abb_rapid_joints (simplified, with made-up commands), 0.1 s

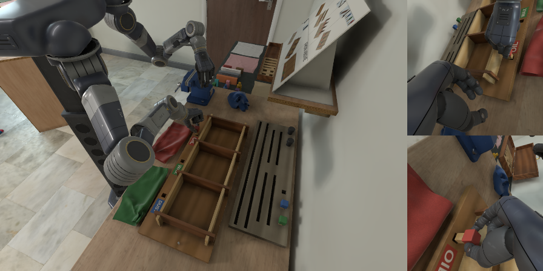R joints 55 68 -124 119 16 -43 23, 391 -82 63, 35 -14 -93, 40 91 2, 7, tips 15 32 124, 15 63 125, 7 45 63, -10 42 56, -22 42 51. L joints 46 40 -56 109 66 -92 -31, 425 103 183, 2 -5 -100, -35 94 -5, 22, tips 16 -28 125, 24 -65 125, 7 -65 125, -10 -40 66, -21 -39 59. Torso joints 693. Base. Camera 390 -731 720, 4 68 -74, 100 -4 1
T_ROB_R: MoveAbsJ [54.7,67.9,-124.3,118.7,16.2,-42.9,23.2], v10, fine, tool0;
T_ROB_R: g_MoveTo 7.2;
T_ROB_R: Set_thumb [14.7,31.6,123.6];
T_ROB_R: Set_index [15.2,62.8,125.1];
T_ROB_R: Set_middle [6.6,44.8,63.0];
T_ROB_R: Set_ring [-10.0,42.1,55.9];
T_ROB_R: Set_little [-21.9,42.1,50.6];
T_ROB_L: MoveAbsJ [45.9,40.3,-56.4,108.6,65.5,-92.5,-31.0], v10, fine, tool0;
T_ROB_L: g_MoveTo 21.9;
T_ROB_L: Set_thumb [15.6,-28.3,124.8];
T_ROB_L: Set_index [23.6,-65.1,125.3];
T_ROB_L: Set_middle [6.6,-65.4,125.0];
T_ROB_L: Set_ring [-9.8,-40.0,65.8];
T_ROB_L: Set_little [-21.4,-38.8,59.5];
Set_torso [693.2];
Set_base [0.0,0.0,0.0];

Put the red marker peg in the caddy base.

T_ROB_R: MoveAbsJ [54.5,67.9,-124.3,118.7,16.2,-43.2,23.2], v10, fine, tool0;
T_ROB_R: g_MoveTo 0.0;
T_ROB_R: Set_thumb [16.7,50.1,117.1];
T_ROB_R: Set_index [18.3,44.5,118.4];
T_ROB_R: Set_middle [6.5,44.4,63.1];
T_ROB_R: Set_ring [-10.4,41.6,56.6];
T_ROB_R: Set_little [-21.5,42.1,50.5];
T_ROB_L: g_MoveTo 22.0;
T_ROB_L: Set_thumb [15.5,-28.2,124.8];
T_ROB_L: Set_index [23.5,-65.0,125.3];
T_ROB_L: Set_middle [7.0,-65.3,124.9];
T_ROB_L: Set_little [-21.2,-38.8,59.5];
